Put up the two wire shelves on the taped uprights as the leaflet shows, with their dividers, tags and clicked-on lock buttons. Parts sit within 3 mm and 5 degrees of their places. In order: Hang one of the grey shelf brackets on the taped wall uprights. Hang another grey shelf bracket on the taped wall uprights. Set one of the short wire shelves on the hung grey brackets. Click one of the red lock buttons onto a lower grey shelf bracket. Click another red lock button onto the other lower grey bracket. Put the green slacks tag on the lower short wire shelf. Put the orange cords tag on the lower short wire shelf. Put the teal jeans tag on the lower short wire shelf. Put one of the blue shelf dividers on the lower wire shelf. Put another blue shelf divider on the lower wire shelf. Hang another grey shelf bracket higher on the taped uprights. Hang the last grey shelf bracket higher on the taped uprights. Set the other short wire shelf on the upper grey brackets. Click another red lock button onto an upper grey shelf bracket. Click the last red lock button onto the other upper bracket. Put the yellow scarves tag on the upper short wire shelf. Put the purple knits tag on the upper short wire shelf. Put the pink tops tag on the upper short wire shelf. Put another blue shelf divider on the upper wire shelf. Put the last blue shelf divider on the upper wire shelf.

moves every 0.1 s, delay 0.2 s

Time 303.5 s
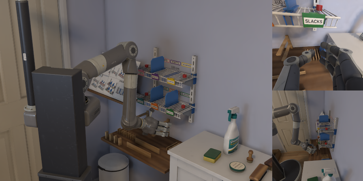C519 R544731718580537548553496415015t500480676i530518678m500518678r470518678e488610711

R520547485505501495500e517563482
R521544486505502495500e511558482
R522539488505502495500e507553481
R520530494504501496500
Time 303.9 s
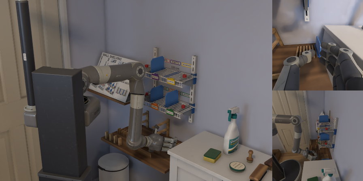C519 R554751712583527549551499414015t500480676i530518678m500518678r470518678e496637703

R518520500502501498500
R516511507501501499500
R512506510
R507503508
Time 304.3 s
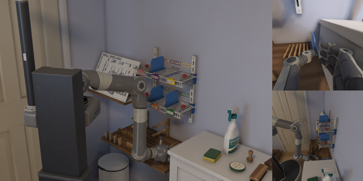C519 R562761711585521549550500413015t500480676i530518678m500518678r470518678e497651698

hold
R500499500
hold
hold
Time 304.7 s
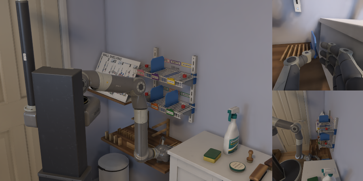C519 R564762713585521549550500413015t500480676i530518678m500518678r470518678e496651699

hold
R505500505
R510500510
R511500512
R511500512
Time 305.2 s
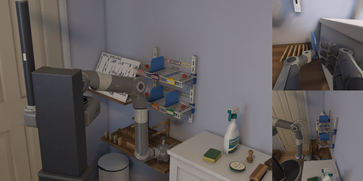C519 R566762715585521549550500413015t500480676i530518678m500518678r470518678e496651699

R511499511
R509499510
R505500506
hold
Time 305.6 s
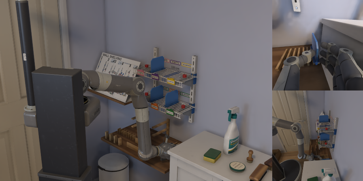C519 R571762720585521549550500413015t500480676i530518678m500518678r470518678e495651700

hold
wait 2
Rt500506500i500496501m500495500r500495500
hold
Rt500506500i500495500m500495500r500495500
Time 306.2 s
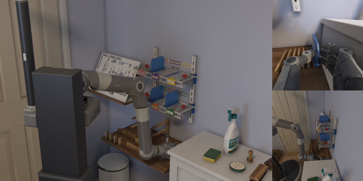C519 R571762720585521549550500413013t500481676i530517678m500517678r470517678e495651700

Rt500506500i500494500m500494500r500495500
Rt500501500i500494500m500495500r500499500
Ri500494499m500499499
Rt500512494i500496497m500494497r500494497
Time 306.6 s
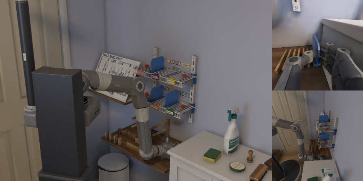C519 R571762720585521549550500413004t500485677i530510679m500511679r470513679e495651700

Rt500523489i500493496m500490495r500488495
Rt500530484i500488494m500485494r500484493
Rm500485494
R498498497t500527485i500486494
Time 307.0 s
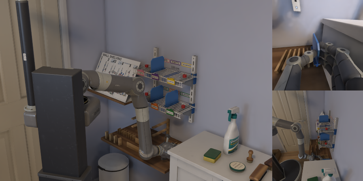C519 R571762720585521549550500413000t500487676i530510678m500511678r470512678e495651700

R493496493
R489493488500500499500e501494501
R485489484
R482484485499500500500
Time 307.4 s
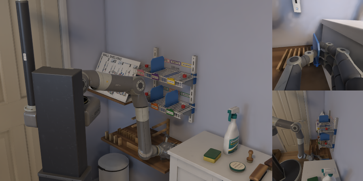C519 R568760717585521549550500413000t500488676i530510678m500511678r470511678e495649700

R480479488499501501500
R480470492497503503500
R482459494495505506500e494443517
R486451494493505508500
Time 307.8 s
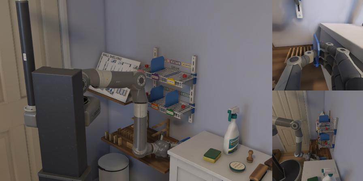C519 R559751712585525546548499412000t500488676i530510678m500511678r470511678e497638702

R491450490493505509500
R494450487494505510500
R496450486494505509500e479428501
R495449487494504509500e469431502
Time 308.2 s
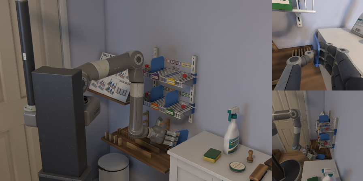C519 R555730707583541537542496409000t500487676i530510678m500511678r470511678e492607707

R493449488494503509500e467431496
R493449489494503508500e469431485
R493451490495502508500e469434477
R491452491496501508500e466438471
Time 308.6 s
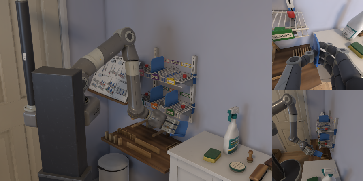C519 R552709702579554529538494408000t500487676i530510678m500511678r470511678e479577705

R490452493496500508500e464442466
R490453494497500507500
R491453497498500507500
R492452499498499507500
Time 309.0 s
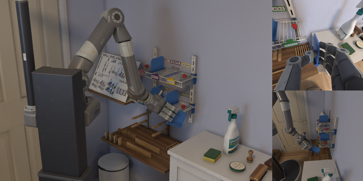C519 R547688698572564525538493408000t500487676i530510678m500511678r470511678e464551691

R490450500499498506500
R489450500500498505500
R487450500501498505500
R486448500501497504500
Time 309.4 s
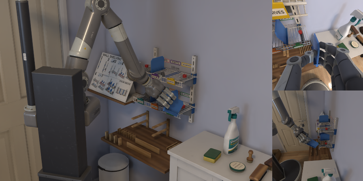C519 R542668698566571526541496409000t500487676i530510678m500511678r470511678e447534669

R487452500501496502500
R490463503502497500500
R493472505503498499500
R494474506503498499500
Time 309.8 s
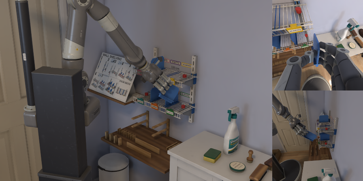C519 R537648698562572530545499411000t500487676i530510678m500511678r470511678e432528647

R493468508504497497500
R493459514506496494500
R494457522507496492500
R497462528508496491500e491502481
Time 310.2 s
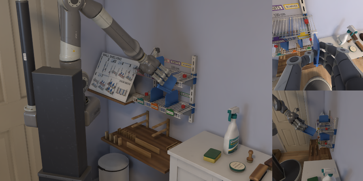C519 R534634702564567538549503413000t500487676i530510678m500511678r470511678e423527636

R501474533508496489500e506501490
R505486542509497487500
R507498546508498486500
R505509547507499485500
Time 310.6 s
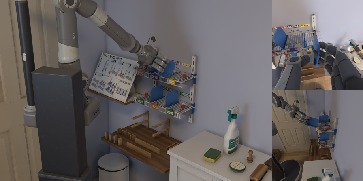C519 R535622717571551548554504416000t500487676i530510678m500511678r470511678e424527635

R502514544507499485500
R500517539507500485500
R503517534506501487500
R507516530504500491500
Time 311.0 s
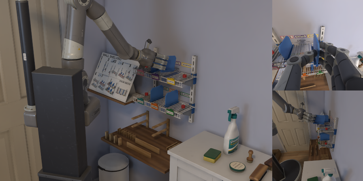C519 R537627738580528553555500416000t500487676i530510678m500511678r470511678e434529659

R511512523502500494500
R512508516
R509504509
R504501503
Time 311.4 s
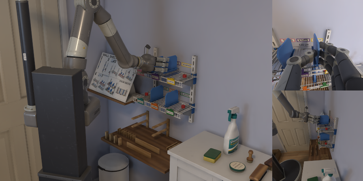C519 R542632747582520553554498416000t500487676i530510678m500511678r470511678e440536677

hold
hold
R500500500
hold
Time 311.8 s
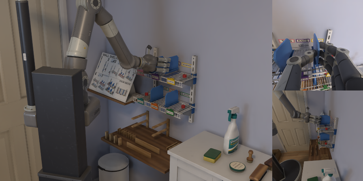C519 R543632747582520553554498416000t500487676i530510678m500511678r470511678e440536678

R503504502
R505508503
R504511503
R501511501
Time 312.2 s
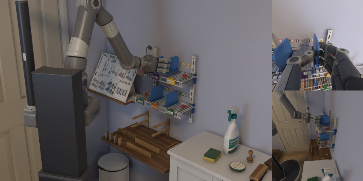C519 R544634748582520553554498416000t500487676i530510678m500511678r470511678e442538681

R500510500
R499510500
R500506500
hold
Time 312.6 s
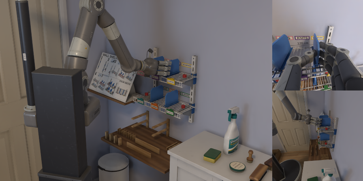C519 R544638748582520553555498416000t500487676i530510678m500511678r470511678e444540685

Rm500485493r500486495
hold
Rt500521490i500489495m500488495r500490496
Rt500507497i500496499m500496499r500497499
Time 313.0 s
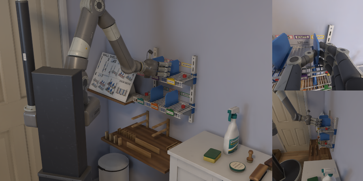C519 R544639748582520553555498416000t500487676i530510678m500511678r470511678e444540685

Rt500499500i500501500m500501500r500501500
Rt500498500i500502500m500502500r500502500
Rt500497500i500503500m500503500r500503500
Rt500497500i500504500m500504500r500504500
Rt500495500i500505500m500505500r500505500
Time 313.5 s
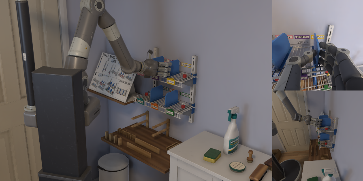C519 R544639748582520553555498416005t500484676i530513678m500513678r470514678e444540685

Rr500503500
Ri500503500
hold
hold
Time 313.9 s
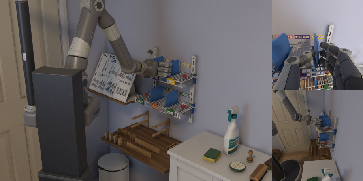C519 R544639748582520553555498416015t500480676i530518678m500518678r470518678e444540685

hold
R495499496t500493500i500508500m500508500r500508500
R490498491t500484500i500516500m500516500r500516500
R486496487501500499500t500477500i500523500m500523500r500523500
R484493486t500478500i500521500m500521500r500521500
R485488491503499498500
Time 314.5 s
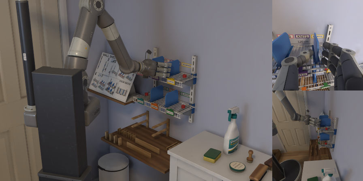C519 R540638745582520553554498416042t500467677i530532678m500532678r470532678e442538682

R487480498504499496500
R487472502506500494500
R486465504508501492500
R484462505509500491500
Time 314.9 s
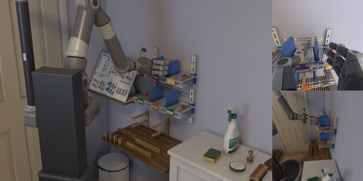C519 R534629743583512555555500417069t500453676i530545678m500545678r470545678e438535676

R484462505509500491500
R486463505508500492500
R487466504507500493500
R490475503506500494500
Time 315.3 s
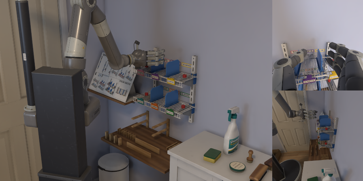C519 R527611746583493555555503417070t500452676i530545678m500545678r470545678e434532670

R493484502504500496500
R497493502502500498500
hold
hold
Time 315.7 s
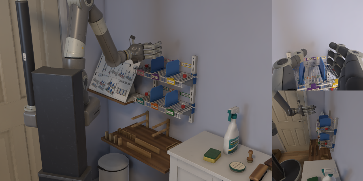C519 R524604746583486554555505417070t500452676i530545678m500545678r470545678e432531667

R501500500
hold
hold
hold
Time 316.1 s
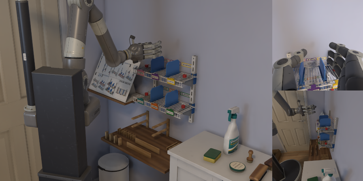C519 R524604746583486554555505417070t500452676i530545678m500545678r470545678e432531667

hold
hold
hold
hold
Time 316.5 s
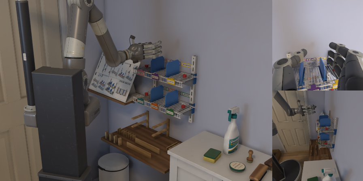C519 R524604746583486554555505417070t500452676i530545678m500545678r470545678e432531667

done
